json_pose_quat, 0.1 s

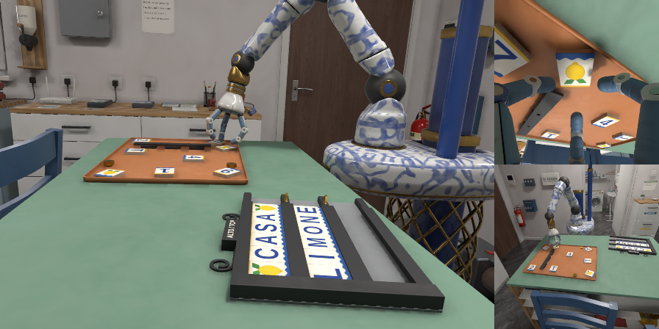R 524 -115 40, 24 16 -96, -5 99 15, 58, tips 0 -37 139, 32 18 138, -31 18 138. Base. Camera 593 1081 259, -12 -96 -24, -99 12 4
{"arm": {"position": [0.524, -0.115, 0.040], "rotation": [0.122, -0.015, 0.989, 0.077], "gripper": 0.058, "thumb": [0.000, -0.037, 0.139], "index": [0.032, 0.018, 0.138], "middle": [-0.031, 0.018, 0.138]}, "base": [0.000, 0.000, 0.000]}

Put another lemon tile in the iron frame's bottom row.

{"arm": {"position": [0.525, -0.116, 0.031], "index": [0.032, 0.019, 0.138], "middle": [-0.032, 0.018, 0.138]}}
